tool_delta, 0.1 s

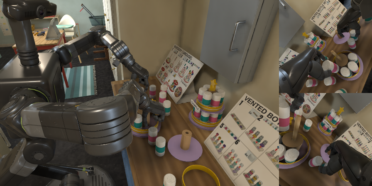R 52 527 598, 0 100 0, 91 0 41, 36, tips 15 12 124, 15 82 126, 6 44 74, -10 40 66, -22 39 59. L -4 465 781, 0 100 0, -96 0 28, 21, tips 16 -22 124, 15 -71 125, 6 -45 62, -10 -43 56, -22 -42 51. Base. Camera 675, -1 53 85, 100 2 0

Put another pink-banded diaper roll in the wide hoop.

R500500504500500500499t500500500i500500500m500500500r500500500l500500500 L499499503500500500485t500486497i502514497m500500500r500500499l501501500 B500500500
